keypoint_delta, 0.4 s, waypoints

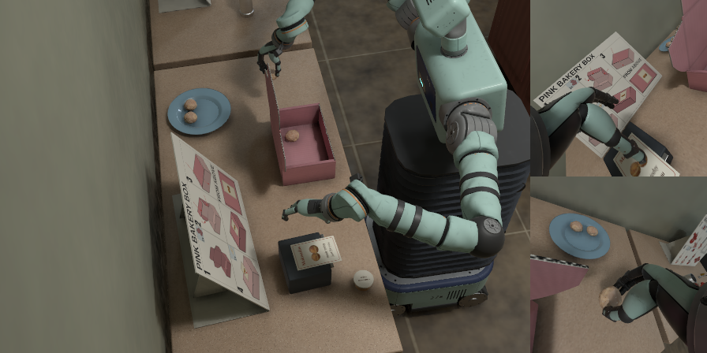R -57 1367 1455, 9 98 -20, -78 19 60, 32, tips 13 18 104, 18 62 105, 4 62 105. L 30 1314 883, -7 97 23, 98 10 -14, 81, tips 13 10 103, 18 -89 104, 3 -90 105. Base. Camera 1496, -4 79 61, 100 6 0

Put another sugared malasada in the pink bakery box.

R556494422493502513517496493t501504500i499496500m500499500 L500500500t500500500
